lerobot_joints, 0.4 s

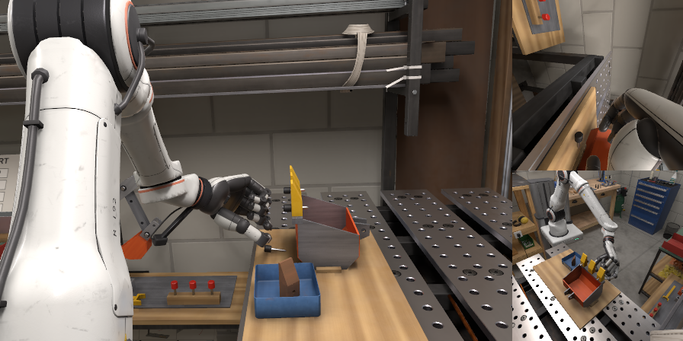R joints -15 24 106 -102 55 38, 717 -50 1009, 9 -81 -57, 99 11 -1, 29, tips 23 32 155, 23 101 157, 9 62 105, -14 57 94, -30 55 85. Torso joints 513. Base. Camera -135 -185 1373, 95 18 -24, 18 -98 -5
{"j1.pos": -14.6, "j2.pos": 23.7, "j3.pos": 106.0, "j4.pos": -102.0, "j5.pos": 55.0, "j6.pos": 38.0, "grip.pos": 21, "thumb_x.pos": 22.9, "thumb_y.pos": 31.6, "thumb_z.pos": 155.3, "index_x.pos": 23.3, "index_y.pos": 101.5, "index_z.pos": 156.9, "middle_x.pos": 8.8, "middle_y.pos": 62.0, "middle_z.pos": 105.5, "ring_x.pos": -14.1, "ring_y.pos": 57.3, "ring_z.pos": 93.8, "little_x.pos": -30.4, "little_y.pos": 55.4, "little_z.pos": 84.7, "t1.pos": 512.9, "forward.pos": 0.0, "left.pos": 0.0, "turn_left.pos": 0.0}

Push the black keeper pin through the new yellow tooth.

{"j1.pos": -14.6, "j2.pos": 24.5, "j3.pos": 106.8, "j4.pos": -103.6, "j5.pos": 54.5, "j6.pos": 40.3, "grip.pos": 14, "thumb_x.pos": 24.3, "thumb_y.pos": 39.4, "thumb_z.pos": 153.7, "index_x.pos": 24.7, "index_y.pos": 93.9, "index_z.pos": 155.2, "middle_x.pos": 8.8, "middle_y.pos": 61.9, "middle_z.pos": 103.5, "ring_x.pos": -14.1, "ring_y.pos": 57.3, "ring_z.pos": 91.8, "little_x.pos": -30.4, "little_y.pos": 55.4, "little_z.pos": 83.7, "t1.pos": 513.0, "forward.pos": 0.0, "left.pos": 0.2, "turn_left.pos": 0.0}
